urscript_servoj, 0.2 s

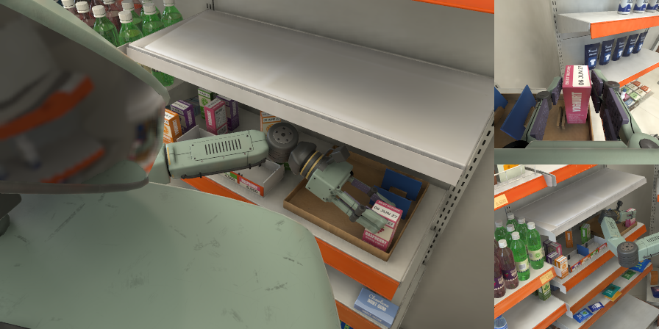R joints -44 83 91 111 30 51 74, 584 -304 857, -40 -87 -29, -91 42 0, 45. Torso joints 549. Base. Camera 70 -172 1417, 72 19 -67, 22 -97 -4
servoj([-0.7738, 1.4497, 1.5896, 1.9299, 0.5183, 0.8957, 1.2933])
rq_move(159)
set_torso([0.549])
set_base([0.000, 0.000, 0.0000])

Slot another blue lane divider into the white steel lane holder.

servoj([-0.7969, 1.4559, 1.5689, 1.9152, 0.5034, 0.9383, 1.2949])
